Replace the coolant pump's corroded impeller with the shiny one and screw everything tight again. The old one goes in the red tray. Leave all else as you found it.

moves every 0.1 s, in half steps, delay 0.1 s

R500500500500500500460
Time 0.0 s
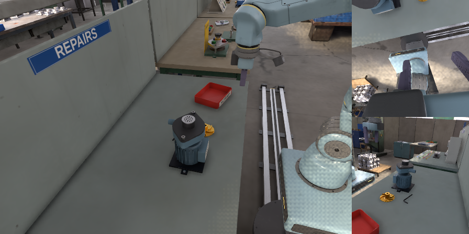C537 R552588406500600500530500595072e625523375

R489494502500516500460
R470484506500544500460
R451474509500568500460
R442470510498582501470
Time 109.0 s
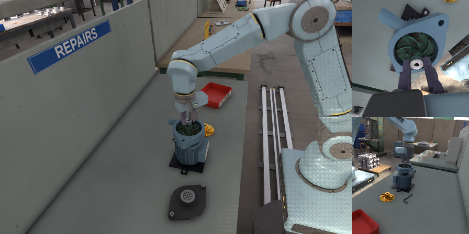C537 R504616396500600500585500553022e579536393

R510500490498390501500
R513500494498390501500
R511500495499392503500
R512500497498390501500e511500527
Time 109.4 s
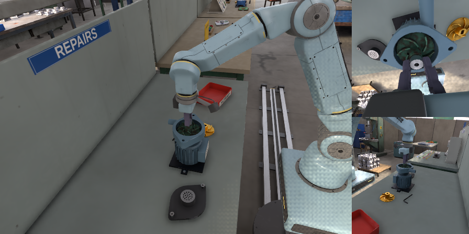C537 R506616394500600500511500599022e582535397

R512500499500390500500e510502529
R511500502500390500500
R509500503500392500500
R508500504499390503500
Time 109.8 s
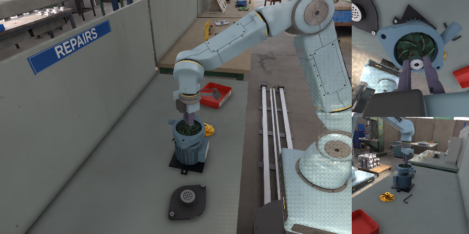C537 R508616395500600500436500577022e584536403

R506500505499390503500
R504500507501390502500
R501500509500390500500
R500500507498392501500e498516540
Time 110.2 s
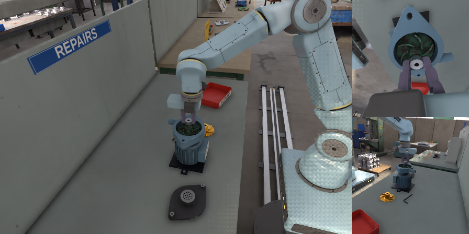C537 R509617397500600501400500506022e585537409

R497500507498390501500
R495500506500396500500
R497498502500432500500
R499494498498474501500
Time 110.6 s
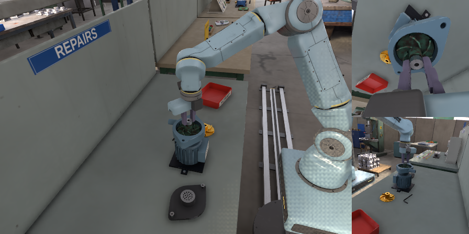C537 R509617399500600500423501436022e584540415

hold
R501496497
hold
hold
R501502497500498500510
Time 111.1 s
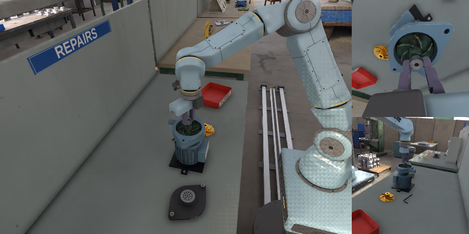C537 R509616399500600500426500432022e584540416

R502504499500506500509
R507504496500542500500
R510500493500582500500
R508500490499600498500
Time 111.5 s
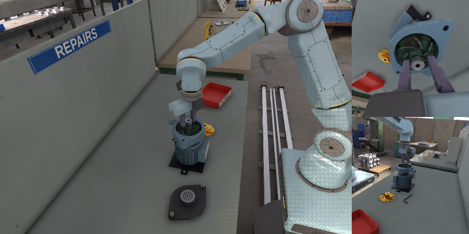C537 R510617398500600500409500459031e585538412

R504500488499604498500
R500500486500606500500e499490474
R497498485500606500500e498492475
R495500489499604498500
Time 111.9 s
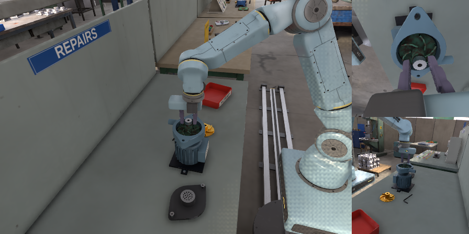C537 R511617396500600500404500527031e585536407

R492500488499604498500
R490500492500606500500
R486500497502604499500
R490500500501580497485
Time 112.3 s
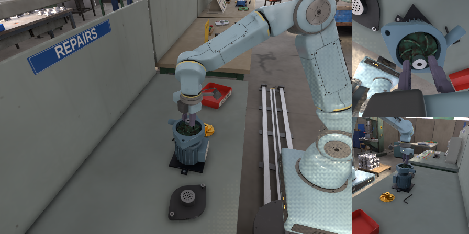C537 R508617394500600500461500592031e583535400

R494500502499540498500
R501500504500486500500
R507500503500434500500
R509500503501404502500
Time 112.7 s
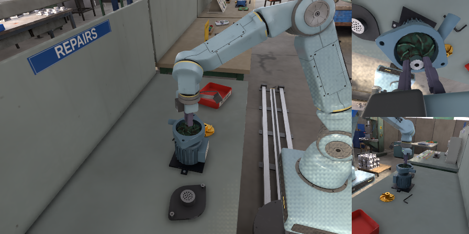C537 R508616395500600500457500590022e583535400

R508500504499394503493e510504532
R506500505498394501504
R504500507500392500500
R503500508501394502500
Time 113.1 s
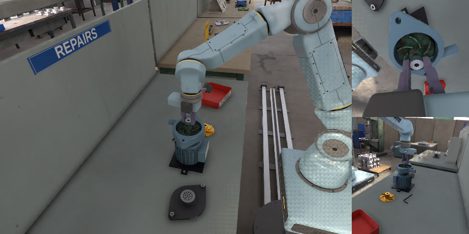C537 R509617396500600501405500531022e584537407

R500500507498394501500
R500500507498394501500
R497500507499396503500
R496500505500404500500
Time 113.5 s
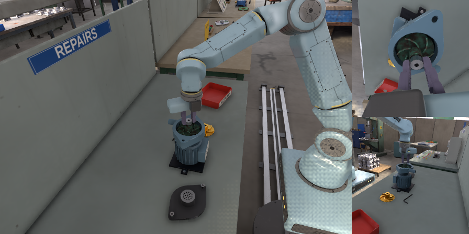C537 R509617398500600500407500462022e585538411

R497496502500440500500
R499494498498478501500
hold
hold
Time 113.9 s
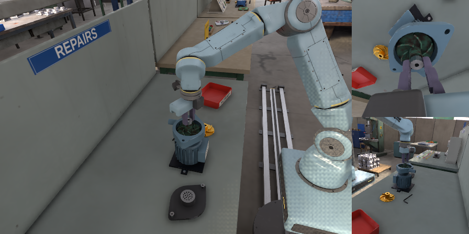C537 R509616399499600500427500431022e584540415

R501486497
R501472497
R500470500
R500476500
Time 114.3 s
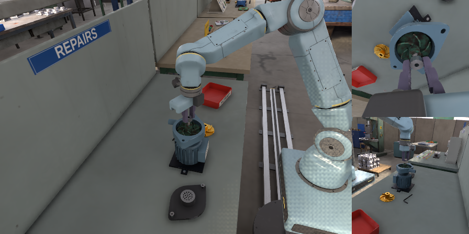C537 R509612399499600500427499431022e586539414

R500486500
hold
hold
hold
R483500478501528497500e479508495
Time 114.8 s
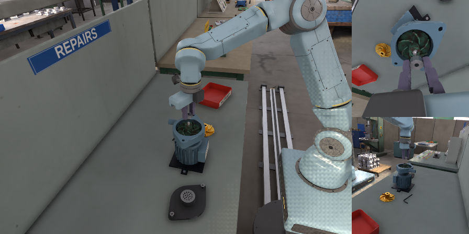C537 R509610399499600500427499432022e586538414

R464500457501558497500
R450502440501576497500
R447500432500586500500
R442502428500590500500
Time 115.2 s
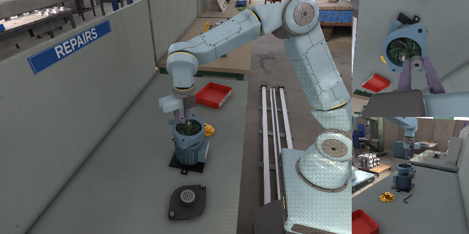C537 R501610389501600500404501470022e575541407

R439502428500592500500
R438504431500594500500
R443510434499594498500e441532453
R446520442499594498500e444536456
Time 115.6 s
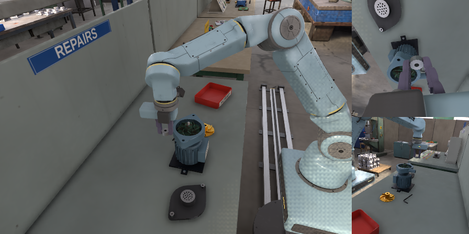C537 R487610373500600500408500539022e562547396

R453536452502596499500e450534459
R464546461502594499500
R474558476500590500500
R482570488500590500500
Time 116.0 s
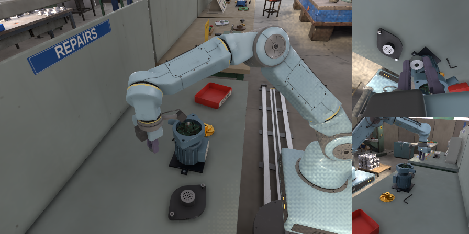C537 R478619364500600500456500590022e553554388

R487578495500590500500
R489582498500592500500
R493586500499592498500
R492588503499590498500
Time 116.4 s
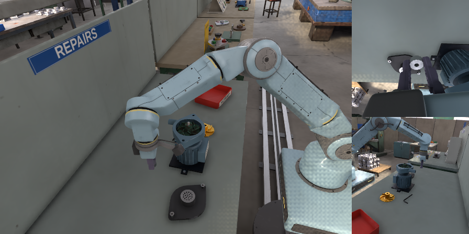C537 R475636363500600500523500597022e548559384

R493592504500588500500
R495582503500566500500e476532492
R498560501500534500500
R499542503
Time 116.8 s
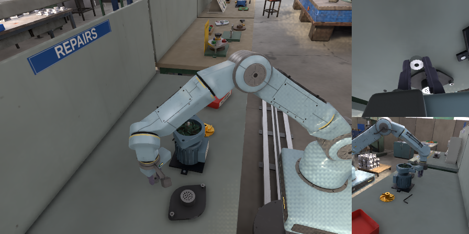C537 R474655363500600500571500571022e543566382

R500530500500502500500
R500518500
hold
hold
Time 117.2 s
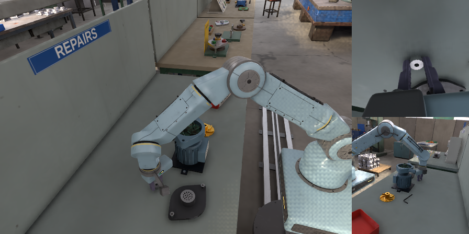C537 R474660363500600500573501569022e541568381

R502502499500500500512
hold
hold
hold
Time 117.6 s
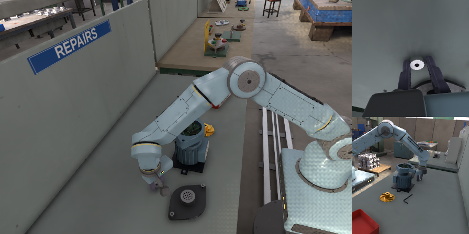C537 R474661363500600500573500569035e541568381

R498494501
R496474498
R495450496500498500500
R502426499500492500500
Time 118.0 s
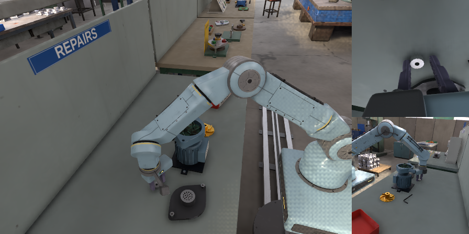C537 R473657363500600500572500569034e543566381

R506410505500486500503
R510400508500484500500
R513398508500482500500
R517402515500480500500
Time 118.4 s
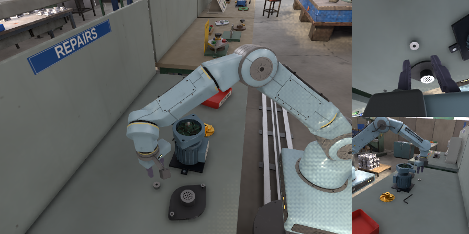C537 R475639364500600500566501575038e548559382

R523404523500478500500
R535414534500478500500
R549428547500478500500
R562448559500476500500e564452537
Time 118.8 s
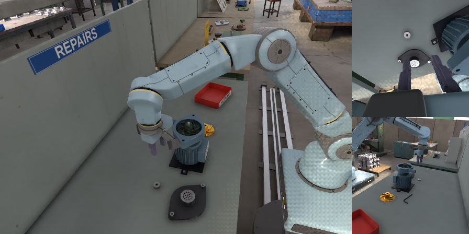C537 R480619369499600500554501584037e558549384

R567468563500478500500
R569484569500480500500
R570494568502482499500
R558506557502484499500
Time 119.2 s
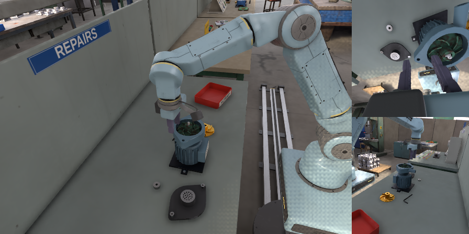C537 R497611385499600500537501593037e576537393

R544518543500488500500
R524536525
R510546510500498500500
R502542503
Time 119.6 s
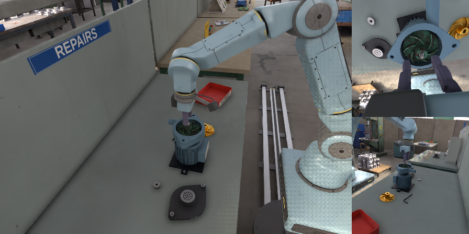C537 R505616392499600500530501595037e580536395

R501528502
R502516503
R503506508
hold
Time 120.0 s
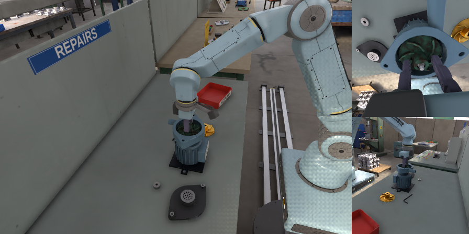C537 R505622393500600500530500595037e579536396

hold
R500500500500500500474
hold
hold
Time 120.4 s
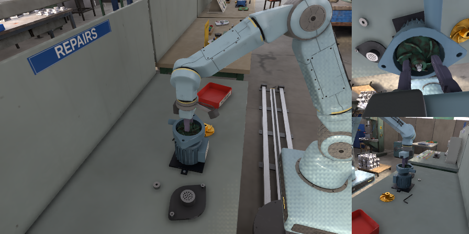C537 R506622394499600500530500595035e579536396

hold
hold
hold
hold
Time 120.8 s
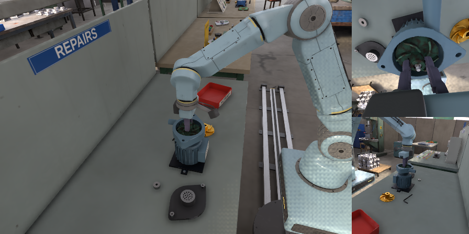C537 R506622394500600500530500595025e579536396

hold
R499490498
R499482498
R499474498500500500500
R499466498
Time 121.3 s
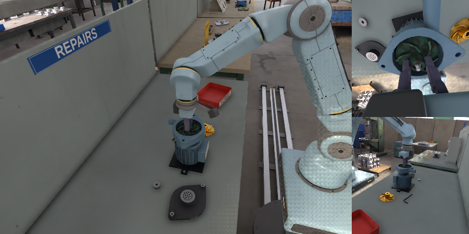C537 R506620394500600499530501595025e580536396

R500464500
R500464500
R500458500
R500444500
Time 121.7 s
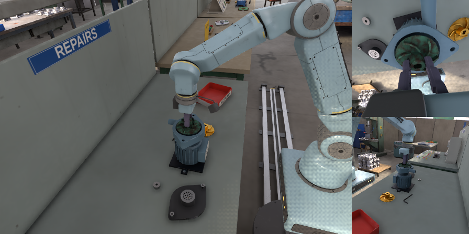C537 R506615394500600499530501595025e581535395

R500444500
R500460500
hold
R500502500
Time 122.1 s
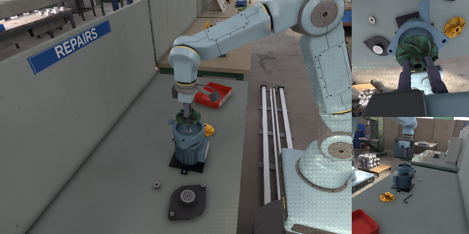C537 R506606394500600500530500595025e584533394

hold
hold
R511498524502502499500
R521498549502506499500
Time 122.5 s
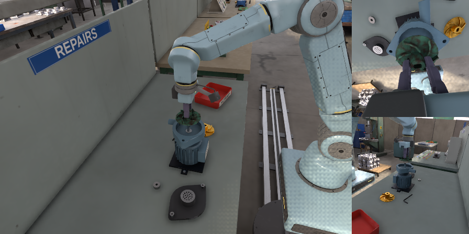C537 R506607396500600500530500595025e584533394

R531500571500510500500
R536502585500510500500
R537506591500510500500
R538510592502512499500
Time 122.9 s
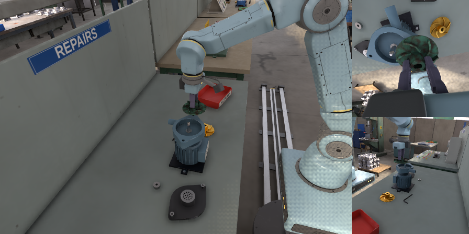C537 R514608413500600500538500593025e589532398

R539516590502512499500
R540522591500512500500e515504533
R538526588500512500500e511506538
R536530589500512500500
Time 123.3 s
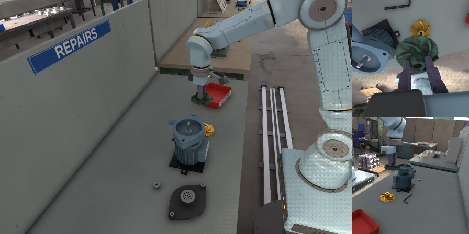C537 R522613433500600500546500589025e592533405

R536534585500512500500
R536538585502512499500
R536540585503512501500
R536540585501512502500
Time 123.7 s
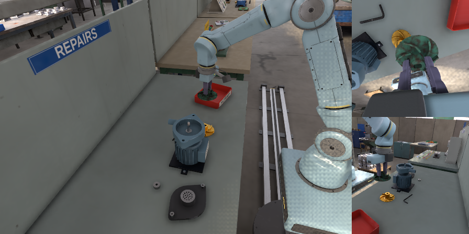C537 R530621452500600500554500584025e592536413

R537538583500510500500
R537538586500510500500
R535538583500512500500
R536538585502512499500
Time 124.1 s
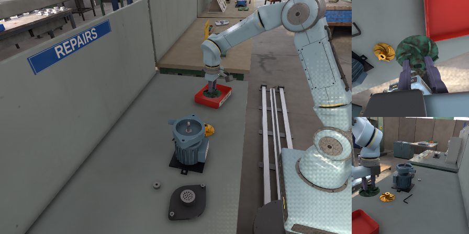C537 R538630471500600500561500580025e592541424

R536538582502512499500
R533536577500510500500
R526528560500508500500
R518518541502506499500
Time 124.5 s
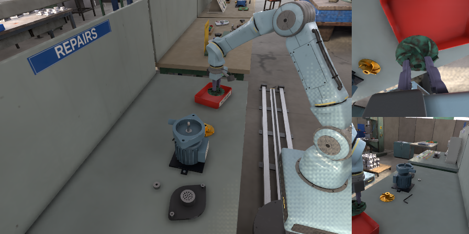C537 R545638487500600499567500575025e592548434

R508506519
hold
hold
R502498499
hold
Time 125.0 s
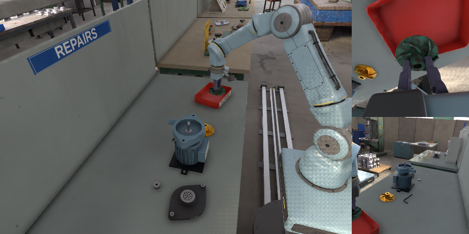C537 R546639489501600500567499574025e592549436

R500498500
R492506506
R480522516499500503500
R477540520
R486552512
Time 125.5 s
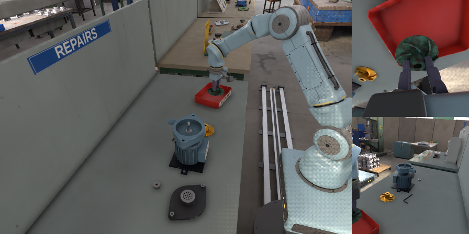C537 R544643492500600500567500574025e589553439

R493552504
R498542501
R500530500
R501524497
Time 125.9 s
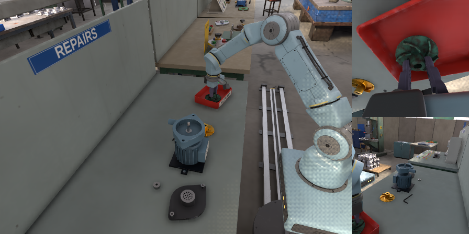C537 R542653493499600500567500574025e587557443

R500516500
R500506500e504506507
hold
hold
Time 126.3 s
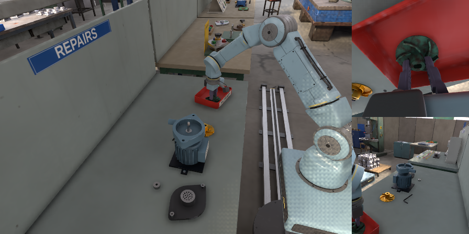C537 R542656493500600500567500574025e587558443

hold
R500498500500500500500
hold
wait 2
R500500500500500500515
